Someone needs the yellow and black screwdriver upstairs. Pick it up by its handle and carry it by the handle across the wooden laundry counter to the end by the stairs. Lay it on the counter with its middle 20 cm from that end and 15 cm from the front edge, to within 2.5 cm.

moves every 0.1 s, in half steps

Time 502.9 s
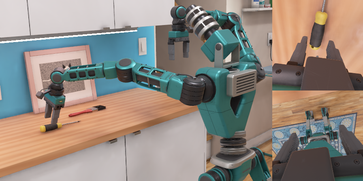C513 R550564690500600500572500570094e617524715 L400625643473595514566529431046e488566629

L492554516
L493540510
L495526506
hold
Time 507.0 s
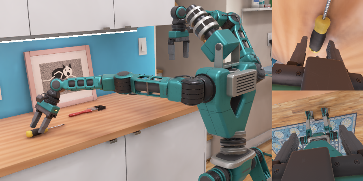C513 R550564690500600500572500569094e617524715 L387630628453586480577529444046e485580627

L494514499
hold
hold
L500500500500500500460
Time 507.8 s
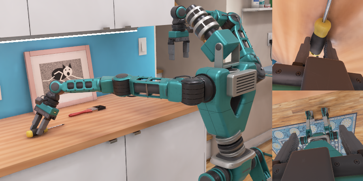C513 R550564690500600500572500569094e617524715 L386632628453586481577529444033e484581626

L507480500
L517458503
L532434506e533446548
L538424507e542440546
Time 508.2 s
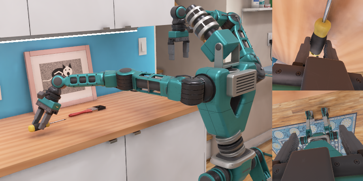C513 R550564690500600500572500570094e617524715 L390623629453586481577530444033e489574633

L526448505e527462527
L510482500e509486508
hold
hold
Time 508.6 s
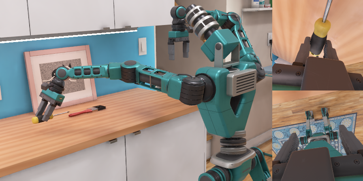C513 R550564690500600500572500570094e617524715 L393617629453586480577529444033e493569636

L530500517500486493500
L561502535501474487500
L574502547499470486500
L580502548498468484500
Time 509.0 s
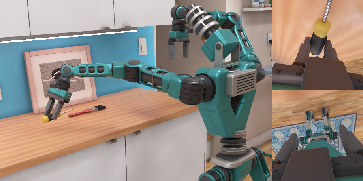C513 R550564690500600500572500569094e617524715 L404617636463589474587523456033e497570642

L584504550498468484500
L582502551498470484500
L582502551500470483500
L581502549501468484500
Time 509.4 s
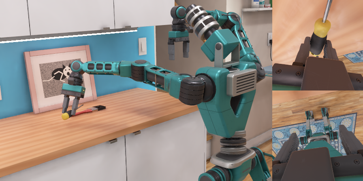C513 R550564690500600500572500569094e617524715 L420618646478592467596514475033e504570648

L584502550501468484500
L584502553500470483500
L582502554500470483500
L582502551500470483500
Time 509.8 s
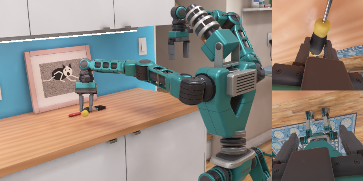C513 R550564690500600500572500569094e617524715 L440618659500593464600500502033e509571651

L582500551499470486500
L582500554499468486500
L582500554500468483500e512492503
L581502552500470483500e514484502
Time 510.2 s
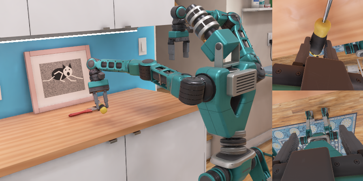C513 R550564690500600500572500569094e617524715 L456618669517592465597491523033e512570654

L577508550501470484500e515486504
L570518548499470486500e510498503
L558530539499468486500
L544538530499470486500
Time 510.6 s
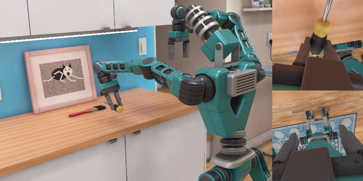C513 R550564690500600500572500569094e617524715 L474622681537588472586479547033e515569655

L529542519500482490500
L516538511
L508530507
L505522504
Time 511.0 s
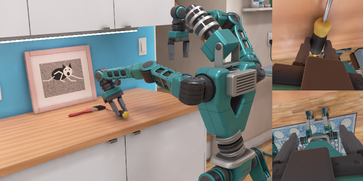C513 R550564690500600500572500569094e617524715 L479631684543587475581475554033e515574656

L501510502
hold
hold
R485528516498502504474 L501504502501500502511
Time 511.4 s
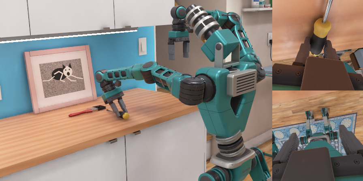C513 R550564690500600500572500569094e617524715 L479631684543587475581476554033e515574656

R468556534499506508500 L501502502
R459572545499508508500
R456576545497506510500e487530527 L497494500502500499500
R452580543498506511500e483530525 L492468496507498502500
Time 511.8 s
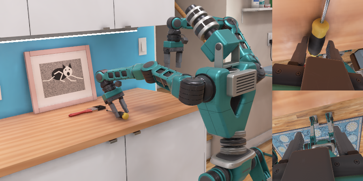C513 R541579698494600498575506566068e615530721 L479631684543587476581475554044e516574656

R448580541500506510500e477534522 L483442490510498507536
R444578532499506508500e466534518 L467438469512496509500e507444492
R435576523497506510500e457534512 L451450447513496508500e495442484
R424572509498508511500 L441470430513496508500e487456482
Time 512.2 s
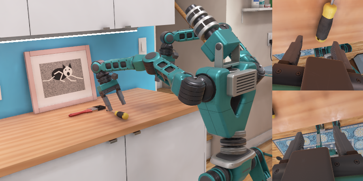C513 R530594705488599498577511563068e607538725 L473620679539591484581475554066e517562655

R419568495498508511500 L439486423512496509500e484472482
R416558480500506510500 L436492420512496509500e476478478
R415550469500506510500 L436492420512498509500e468480474
R412540455498508511500 L437492417510498507500e465482469
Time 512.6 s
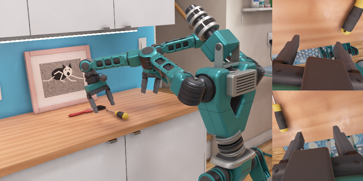C513 R510610702479598497579518558068e592545721 L458617660532595495581475553080e512556649

R414532447498508511500 L438492419510496507500
R414528444498506511500 L441492424
R414524441498506511500 L450492432
R426520447498506511500e444524447 L472496461500500500500
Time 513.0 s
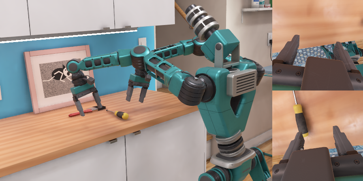C513 R491617690472596497581525553068e577552711 L445615643529596500581475554080e502555641

R441516457497506510500 L492500489
R467508475498504507500
R490502493500502503500
R498498501
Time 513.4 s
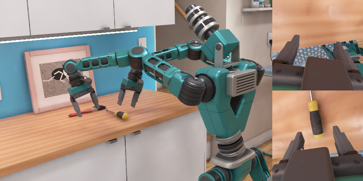C513 R483619684468595497581529551068e571556705 L444615641529596500581475554080e501555640

hold
R498502501500500500478
R486520505
R474538509500498500500
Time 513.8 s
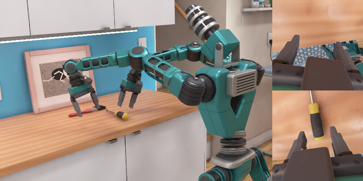C513 R481622685468595497581529551051e570557704 L444615641529596500581475554080e501555640

R475546506
R480544503
R486536498
R492526499
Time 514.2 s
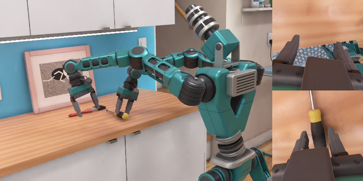C513 R477631685468595497581529551046e566565702 L444615641529596500581475554080e502555640

R496512498
R500504500
hold
R500500500500500500460
R500500500500500500460
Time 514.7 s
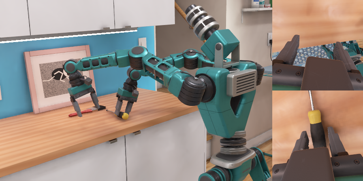C513 R477632685467595497581529551045e566567701 L444615641529596500581475554080e501555640

R500500500500500500460
R500500500500500500464
hold
hold
R500496500
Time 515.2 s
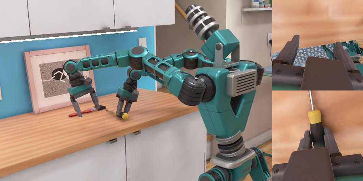C513 R477632685468595497581529551031e566567701 L444615641529596500581475554080e501555640

R507478502
R514456505e514464509
R523436511e523450515
R531426515e531448522
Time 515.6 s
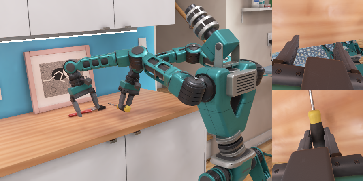C513 R481621687467594497581530551031e569560704 L444615641529596500581475554080e501555640

R523450511
R507484502
hold
hold
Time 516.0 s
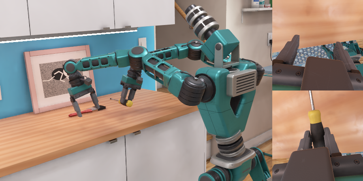C513 R482617688468595497581529551031e572556706 L444615641529596500581475554080e501555640

R521500525501516502500
R543500548501532502500
R554498560500538500500e546464536
R556500563499538498500e547464530
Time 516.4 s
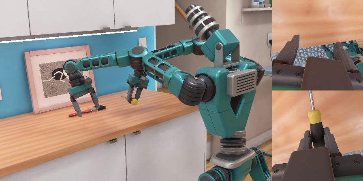C513 R490617696467594503589530535031e578550711 L444615641529596500581475554080e501555640

R557500564500536500500e547464527
R560500565500536500500e548468524
R560500565500538500500e545472521
R559500563500538500500e546474518
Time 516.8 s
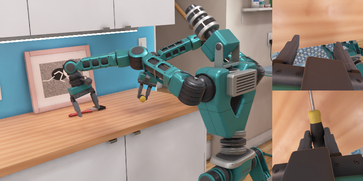C513 R505617713469594513595530504031e589543717 L444615641529596500581475554080e501555640

R559498563502536499500e543480518
R559498563502536499500e546494528
R559502563500538500500e547504533
R558508562499538498500e544510532
